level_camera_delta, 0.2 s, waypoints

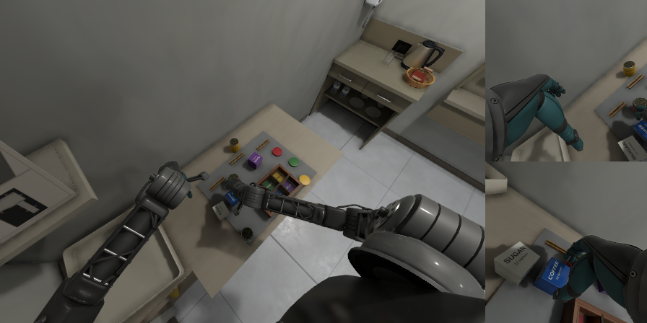R -38 818 263, 0 100 0, -62 -1 78, 71, tips 15 4 125, 24 90 125, 6 90 125, -10 40 66. L -210 570 228, 0 100 0, 55 0 -83, 96, tips 15 12 123, 21 -106 124, 4 -106 125, -13 -107 122. Base. Camera 927, 0 88 47, 100 0 0

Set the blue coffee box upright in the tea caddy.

R490505498500501500501t500499499i500500500m500500500r500500500 L501500500500500500500 B500500500
